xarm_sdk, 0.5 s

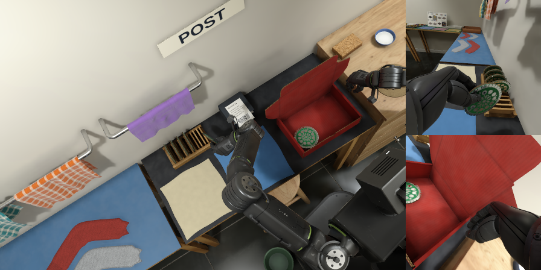R 394 -345 152, 1 0 -100, 100 9 1, 4, tips 13 31 105, 18 47 105, 3 48 106, -11 48 102, -23 50 92. L 632 177 160, 68 3 -73, 12 -99 8, 1, tips 13 -33 105, 18 -46 105, 3 -45 105, -10 -45 102, -23 -43 92. Base. Camera 138 340 1502, 38 -10 -92, -67 -72 -19
right.set_servo_cartesian([394.5, -345.3, 152.4, 179.7, 0.1, 95.0])
right.set_gripper_position(46)
right.move_thumb(12.5, 30.7, 104.7)
right.move_index(17.7, 47.4, 105.2)
right.move_middle(3.3, 47.9, 105.5)
right.move_ring(-10.6, 48.3, 102.1)
right.move_little(-23.2, 49.9, 91.9)
left.set_servo_cartesian([632.1, 176.9, 160.4, 173.9, -42.7, 11.1])
left.set_gripper_position(9)
left.move_thumb(13.1, -32.5, 104.6)
left.move_index(18.2, -46.4, 105.3)
left.move_middle(3.4, -45.5, 104.9)
left.move_ring(-10.1, -44.7, 101.9)
left.move_little(-23.4, -42.5, 91.7)
base.move(0.0, 0.0, 0.0)

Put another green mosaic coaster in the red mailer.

right.set_servo_cartesian([394.6, -345.2, 152.3, 179.7, 0.2, 95.0])
right.set_gripper_position(41)
right.move_thumb(13.0, 31.1, 104.9)
right.move_index(17.7, 47.1, 105.7)
right.move_middle(3.3, 48.0, 105.6)
right.move_ring(-10.6, 48.9, 102.2)
right.move_little(-23.1, 50.5, 91.9)
left.set_servo_cartesian([531.8, 114.5, 161.0, 158.0, -33.4, 30.2])
left.set_gripper_position(3)
left.move_thumb(13.4, -49.4, 97.6)
left.move_index(17.2, -36.5, 101.2)
left.move_middle(3.7, -41.6, 103.1)
left.move_ring(-10.5, -42.3, 100.6)
left.move_little(-23.3, -43.2, 91.7)
